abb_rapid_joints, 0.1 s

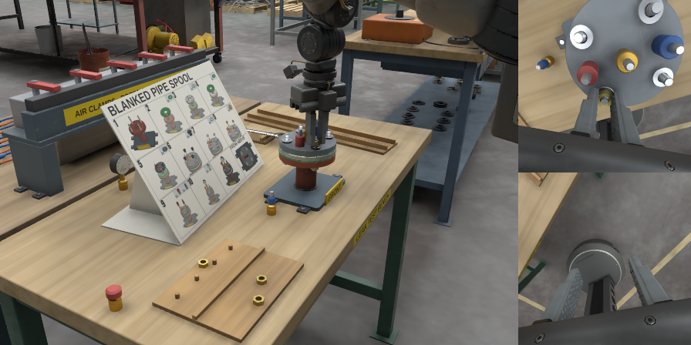R joints 130 48 -121 127 -75 21 0, 426 -329 318, 0 0 -100, -27 -96 0, 57. L joints 105 9 -127 93 -54 13 -16, 541 118 150, 0 0 -100, -15 -99 0, 16. Torso joints 813. Base. Camera -201 807 541, 73 -53 -42, -59 -81 0
T_ROB_R: MoveAbsJ [130.2,47.9,-120.7,126.6,-75.1,21.0,-0.3], vmax, fine, tool0;
T_ROB_R: g_MoveTo 57.4;
T_ROB_L: MoveAbsJ [105.0,9.0,-127.5,92.7,-54.4,13.2,-15.5], vmax, fine, tool0;
T_ROB_L: g_MoveTo 16.3;
Set_torso [813.4];
Set_base [0.0,0.0,0.0];

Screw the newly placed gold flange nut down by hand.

T_ROB_R: MoveAbsJ [130.2,48.0,-120.7,126.6,-75.0,21.0,-0.3], vmax, fine, tool0;
T_ROB_L: MoveAbsJ [105.2,8.8,-128.1,92.8,-53.8,13.4,-45.8], vmax, fine, tool0;
T_ROB_L: g_MoveTo 11.4;
